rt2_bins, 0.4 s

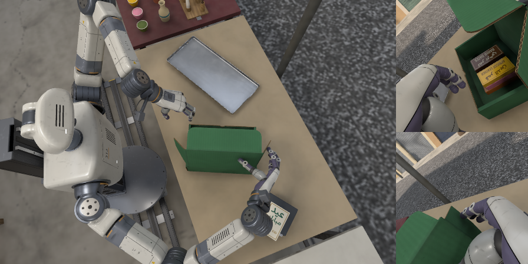R 655 -167 207, -17 93 -33, 98 13 -14, 96, tips 15 -13 123, 21 96 127, 4 107 126, -13 107 121, -28 103 103. L 414 41 195, 3 -10 -99, -97 23 -5, 72, tips 15 -3 124, 24 -90 125, 6 -91 126, -10 -40 66, -21 -39 60. Base. Camera 452 -320 1029, 2 32 -95, 98 -20 -4

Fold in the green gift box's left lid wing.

0 130 137 123 119 130 127 0 128 128 128 128 130 127 128 128 128 128 128 128 128 128 128 74 118 126 148 161 169 63 128 128 128 128 128 128 128 128 128 128 128 128 128 128 128 128 128 128
